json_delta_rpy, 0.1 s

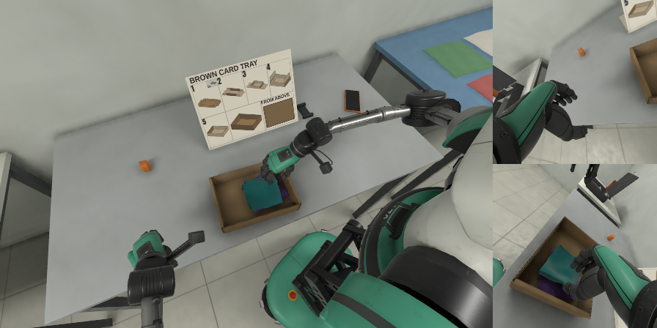R 392 -19 905, 2 3 -100, 47 88 4, 31, tips 15 24 124, 21 70 125, 4 70 125, -12 69 121, -28 72 109. L 430 377 981, -1 0 -100, -100 1 1, 60, tips 15 -9 124, 21 -84 125, 4 -84 125, -13 -85 122, -28 -87 109. Base. Camera 189 286 1601, 39 -33 -86, -69 -72 -4

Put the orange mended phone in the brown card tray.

{"right": {"position": {"x": 0.1, "y": 0.1, "z": 0.3}}, "left": {"grip": 0.63}}
